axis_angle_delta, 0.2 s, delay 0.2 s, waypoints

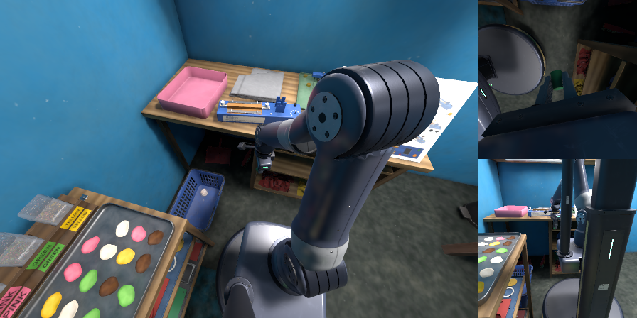R 396 168 732, 0 1 -100, 95 32 1, 21. Base. Head 14 56. Camera 31 171 1349, 53 14 -84, 24 -97 0

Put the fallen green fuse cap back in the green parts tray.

position: 0.1 0.1 3.9; rotation: 0.61 -0.09 -0.79 0.1; gripper: 0.0
